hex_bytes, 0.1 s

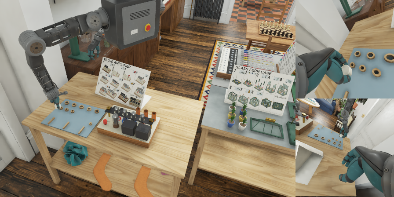R -398 882 1585, 1 100 0, -63 1 -78, 34, tips 15 22 125, 24 72 126, 7 71 126, -10 40 66. L -601 1036 1164, 0 100 -1, 48 -1 -88, 30, tips 15 -23 124, 24 -68 125, 6 -68 125, -10 -42 56. Base. Camera 1936, 2 63 77, 100 -3 0

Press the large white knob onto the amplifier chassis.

800800800800800800A5380080080080080080080080080080080080093B89B7AB7FC807921D708008008008008008008008008008007EF7F9800800800
